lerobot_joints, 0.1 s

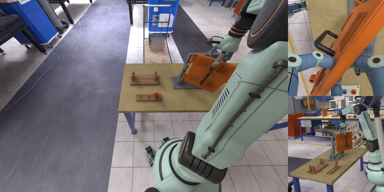R joints 55 11 91 8 76 2, 275 -360 299, -2 4 -100, 52 -85 -5, 0, tips 0 -10 131, 6 4 130, -6 4 130. Torso joints 262. Base. Camera 37 180 658, 49 -23 -84, -43 -90 0
{"j1.pos": 54.7, "j2.pos": 10.9, "j3.pos": 91.0, "j4.pos": 7.9, "j5.pos": 75.9, "j6.pos": 2.2, "grip.pos": 0, "thumb_x.pos": 0.0, "thumb_y.pos": -10.3, "thumb_z.pos": 131.3, "index_x.pos": 5.7, "index_y.pos": 4.4, "index_z.pos": 130.5, "middle_x.pos": -5.6, "middle_y.pos": 4.4, "middle_z.pos": 130.2, "t1.pos": 262.4, "forward.pos": 0.0, "left.pos": 0.0, "turn_left.pos": 0.0}

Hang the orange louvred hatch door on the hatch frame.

{"j1.pos": 54.7, "j2.pos": 11.7, "j3.pos": 89.7, "j4.pos": 7.8, "j5.pos": 76.3, "j6.pos": 2.2, "grip.pos": 1, "thumb_x.pos": 0.0, "thumb_y.pos": 2.9, "thumb_z.pos": 121.4, "index_x.pos": -10.4, "index_y.pos": -5.6, "index_z.pos": 114.8, "middle_x.pos": 10.3, "middle_y.pos": -5.8, "middle_z.pos": 114.7, "t1.pos": 262.4, "forward.pos": 0.0, "left.pos": 0.0, "turn_left.pos": 0.0}
